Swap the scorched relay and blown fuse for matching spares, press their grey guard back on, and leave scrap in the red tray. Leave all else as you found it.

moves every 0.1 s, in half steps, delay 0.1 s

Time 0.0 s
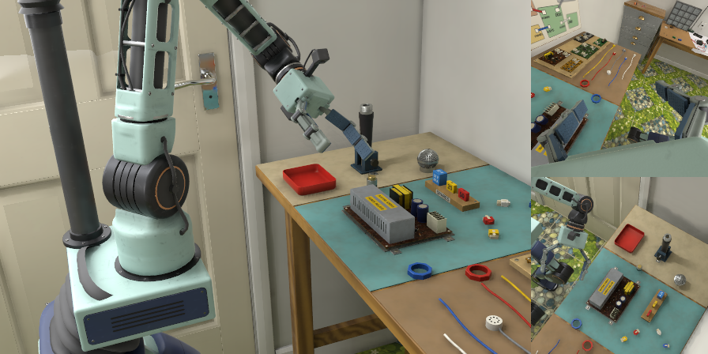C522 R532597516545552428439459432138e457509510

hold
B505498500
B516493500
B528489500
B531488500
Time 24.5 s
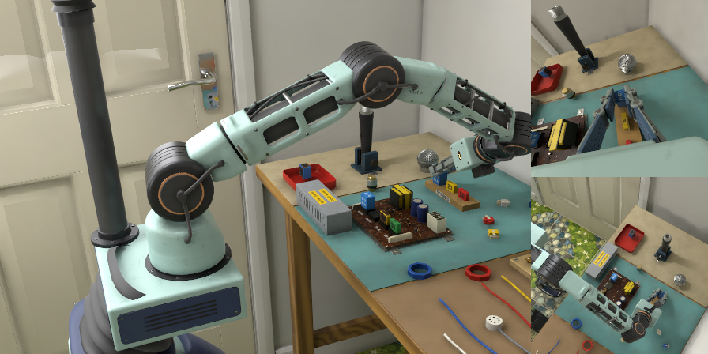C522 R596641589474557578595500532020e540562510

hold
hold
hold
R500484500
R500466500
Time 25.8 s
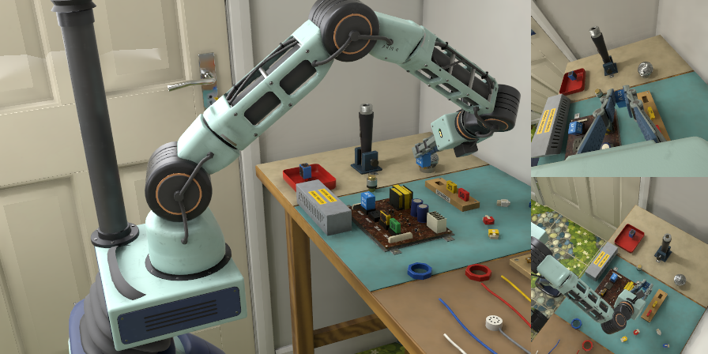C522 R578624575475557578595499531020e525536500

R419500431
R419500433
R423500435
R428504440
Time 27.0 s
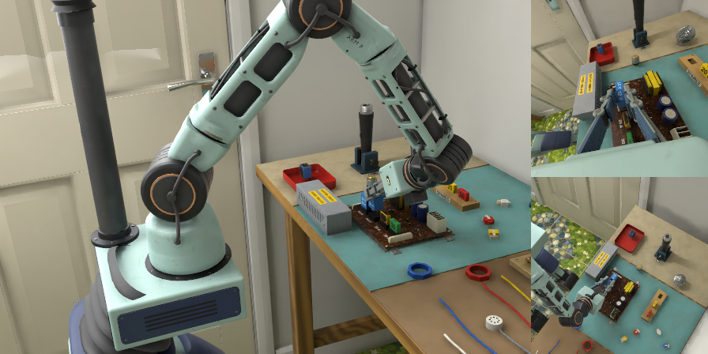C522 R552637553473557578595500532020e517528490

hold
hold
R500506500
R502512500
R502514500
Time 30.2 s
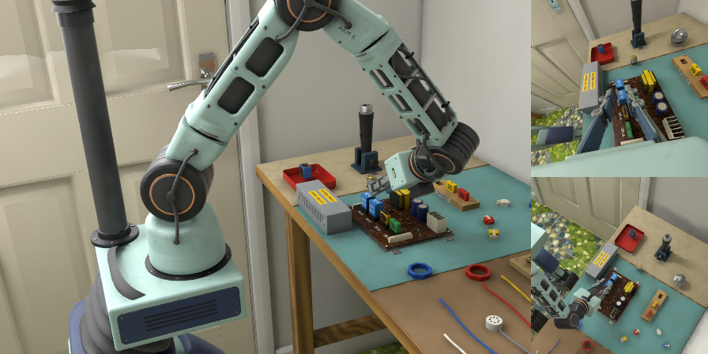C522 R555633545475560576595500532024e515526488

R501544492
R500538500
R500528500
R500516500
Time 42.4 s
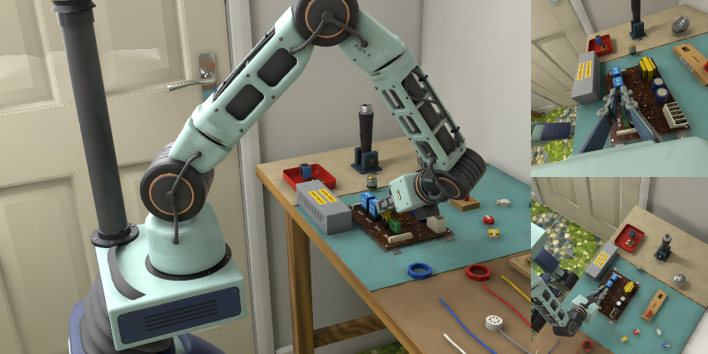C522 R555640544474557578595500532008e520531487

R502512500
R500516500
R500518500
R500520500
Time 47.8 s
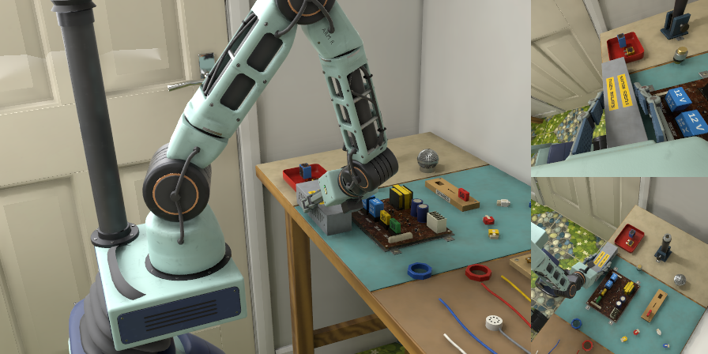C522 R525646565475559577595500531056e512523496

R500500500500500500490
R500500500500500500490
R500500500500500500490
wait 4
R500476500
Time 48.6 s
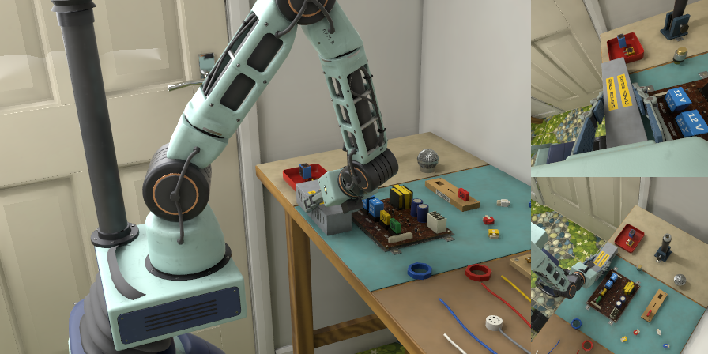C522 R525646565475559577595500531055e512523495

R500450502
R502428500
R508420497
R529434486
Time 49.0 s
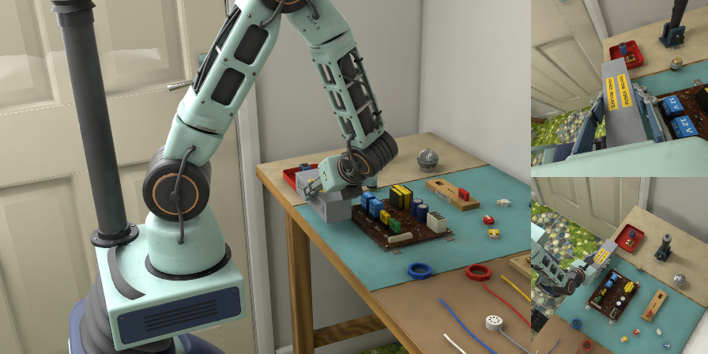C522 R525634565475560576595500531055e499516495

R549460474
R572484463
R585494455
R587500455
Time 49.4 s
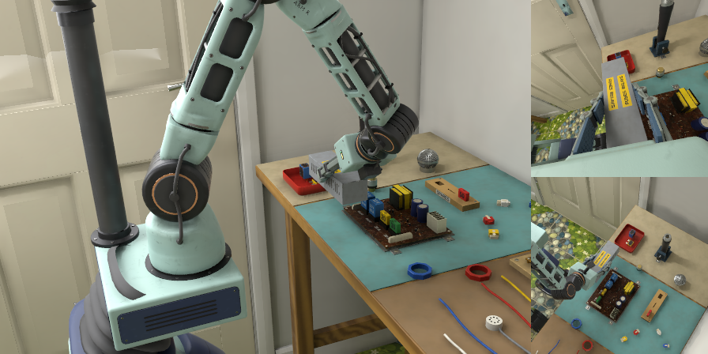C522 R537626558474560576595500532055e502517493

R579506458
R560518466
R538532479
R519544492
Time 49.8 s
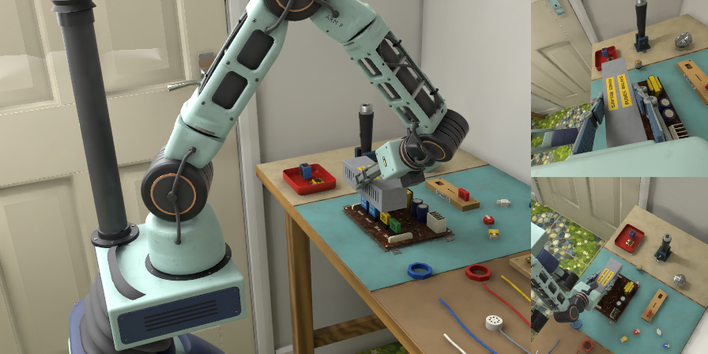C522 R552629549474559576595501532055e512524490

R506550497
R500544500
R500532500
R500518500
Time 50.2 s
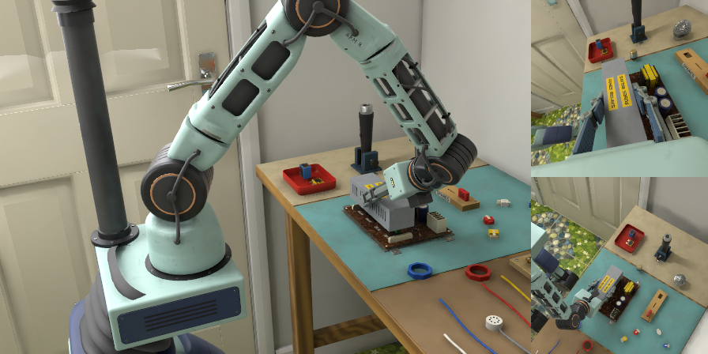C522 R554639549474559576595500532055e518528490

hold
hold
hold
R500502500500498500500
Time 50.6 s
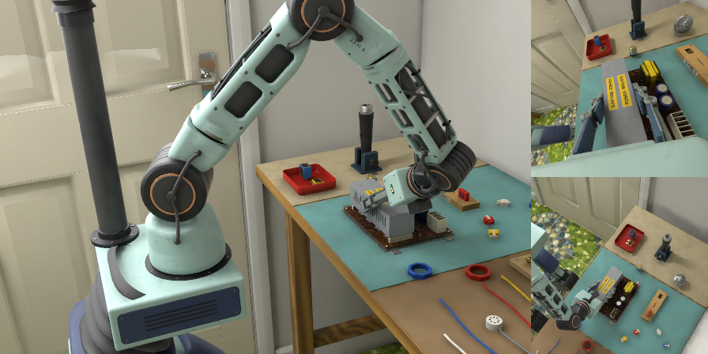C522 R554640549475559576595500531055e518529490

R500508500
R500510500
R500512500
R500512500
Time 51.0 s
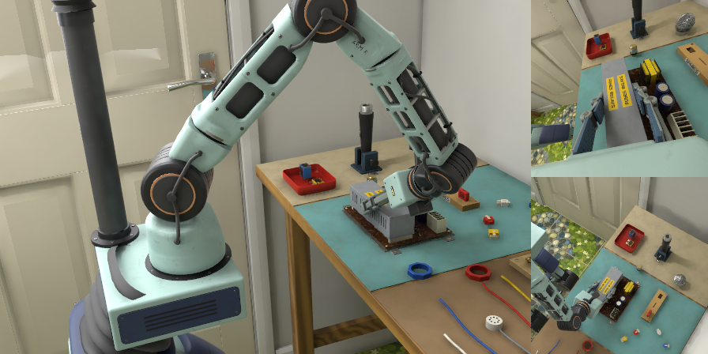C522 R554641549474559576595500532055e520530490

R500514500
R500516500
R500518500
R500522500
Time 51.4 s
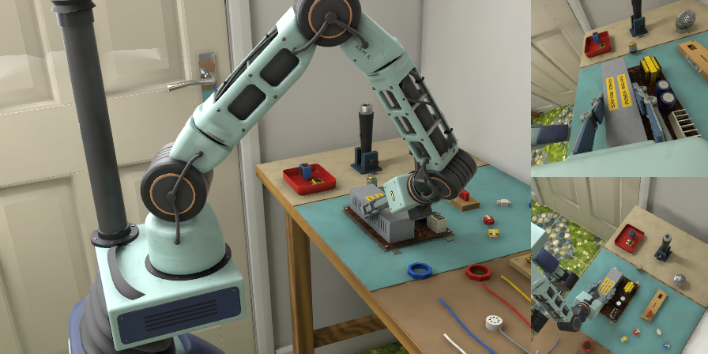C522 R554643549474559576595500532055e521531489

R500526500
R498526500
R498522500
R498514500
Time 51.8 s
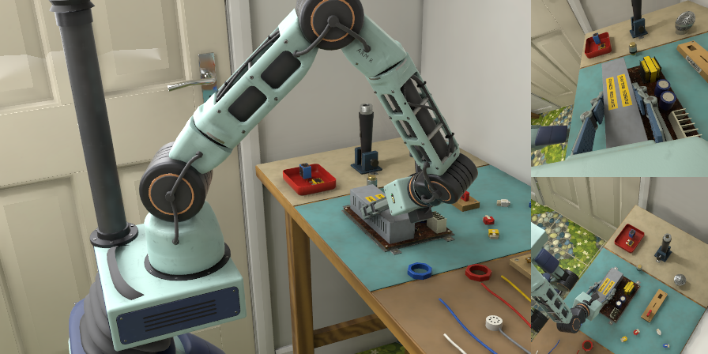C522 R554644549474557578595499532055e522532489

R498504500
R498498500
R498494500
hold
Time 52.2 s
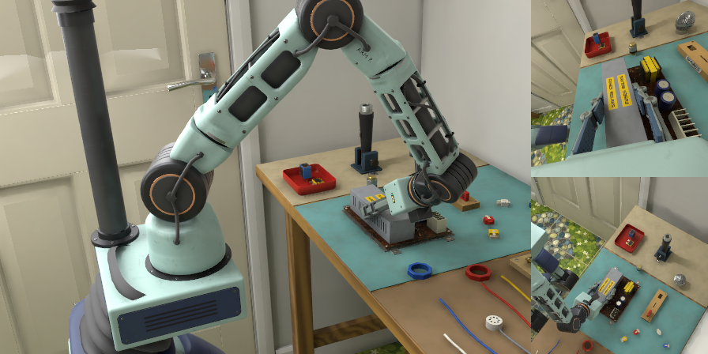C522 R554644549474559577595499532055e521531489

hold
R498498500498500500517
R498496500
R500476500
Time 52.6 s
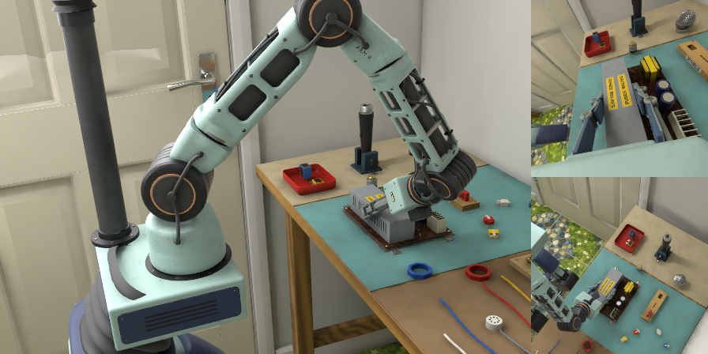C522 R554643549474559576595500532058e521531489

R502452498498500500511
R497426492
R490410483500500500513
R480410466
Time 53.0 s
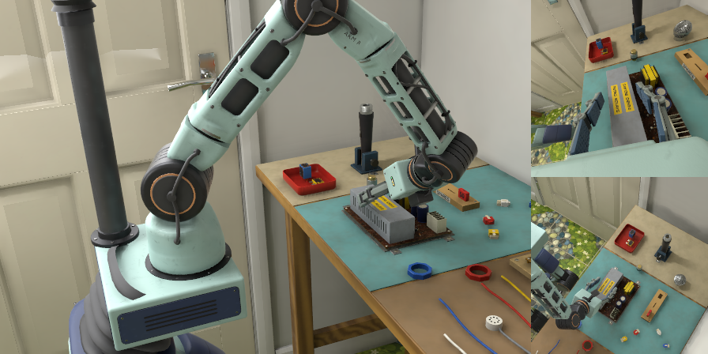C522 R553628547475560576595500532079e510523490

R470416451502500500518
R467430444
R469440445500498502509
R474456457500498502500
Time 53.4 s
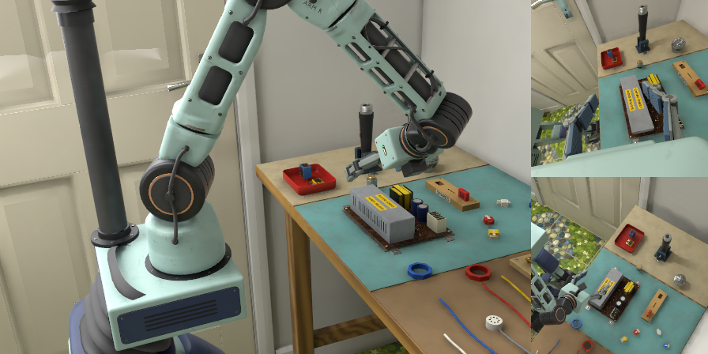C522 R547614537475560576595499532098e496514487

R484472472
R492488487
hold
hold
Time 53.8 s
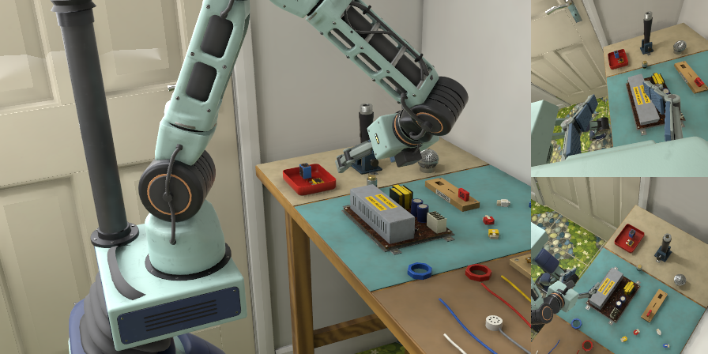C522 R543608532475560576595499532101e492513487

hold
hold
hold
hold
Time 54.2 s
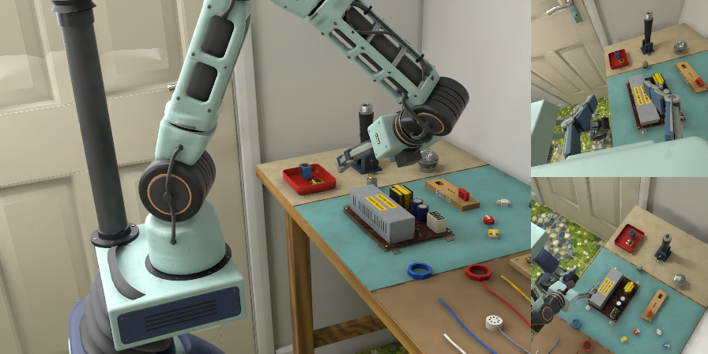C522 R543609532474560576595500532101e493513487

hold
hold
hold
hold
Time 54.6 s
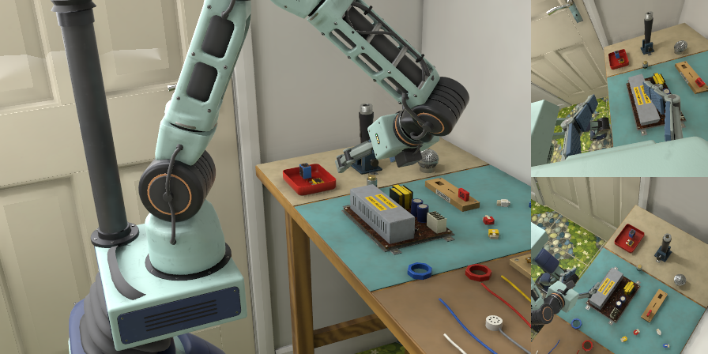C522 R543609532474560576595500532101e493513487

hold
hold
hold
hold
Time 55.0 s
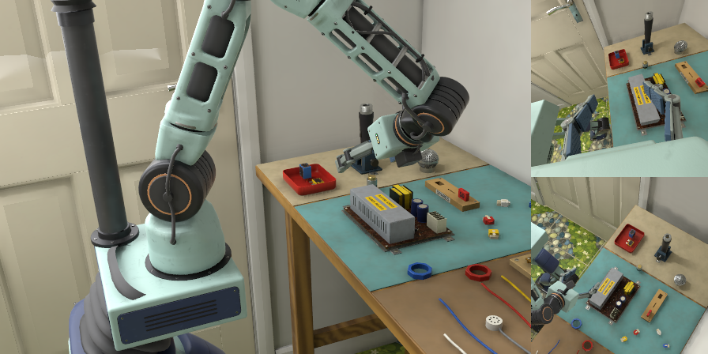C522 R543609532474560576595500532101e493513487

done
